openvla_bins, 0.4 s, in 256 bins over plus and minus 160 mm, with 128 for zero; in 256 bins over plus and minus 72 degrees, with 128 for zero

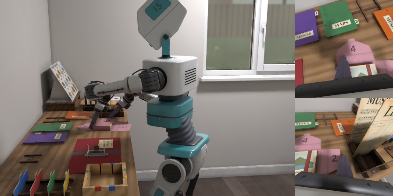R -243 121 2190, -65 65 39, 34 -21 92, 0. L -339 173 1982, -42 88 21, 5 -20 98, 0. Base. Camera 602, 0 -98 -21

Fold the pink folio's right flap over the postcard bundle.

128 117 121 128 128 128 0 128 128 128 128 128 128 1 128 128 128
